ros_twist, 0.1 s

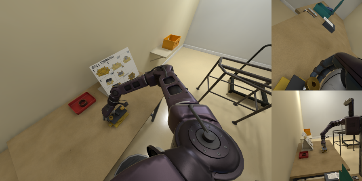R 421 -57 78, 0 0 -100, -18 98 0, 21, tips 13 22 104, 20 55 105, 5 55 105, -9 35 47, -18 35 43. Base. Head -34 49. Camera 116 -47 640, 54 -37 -75, -56 -83 0

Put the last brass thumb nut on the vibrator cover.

twist: {linear: {x: 0.000, y: -0.002, z: -0.023}, angular: {x: 0.00, y: 0.00, z: 0.00}}
gripper: {position: 0.006}
thumb: {thumb_x: 0.000, thumb_y: 0.000, thumb_z: 0.000}
index: {index_x: 0.000, index_y: 0.000, index_z: 0.000}
middle: {middle_x: 0.000, middle_y: 0.000, middle_z: 0.000}
ring: {ring_x: 0.000, ring_y: 0.000, ring_z: 0.000}
little: {little_x: 0.000, little_y: 0.000, little_z: 0.000}
cmd_vel: {linear: {x: 0.000, y: 0.000}, angular: {z: 0.00}}
head: {pan: 0.00, tilt: 0.00}
